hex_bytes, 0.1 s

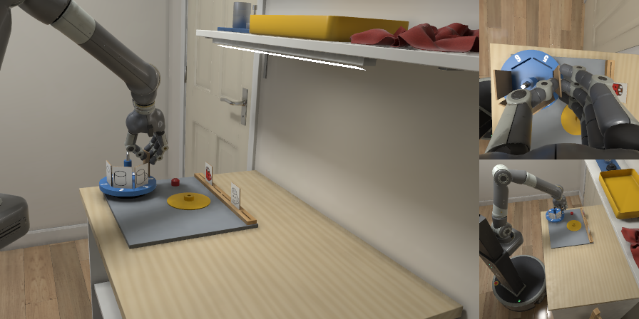R -273 404 1335, -6 90 43, 90 -14 41, 0, tips 0 -12 175, 30 9 178, 0 10 178, -30 10 178. Base. Camera 541, 2 29 96, 100 -5 0

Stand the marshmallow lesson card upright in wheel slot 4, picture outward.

7F47F080E7E67FD810FF3800800800800800800800800800800800800800800800
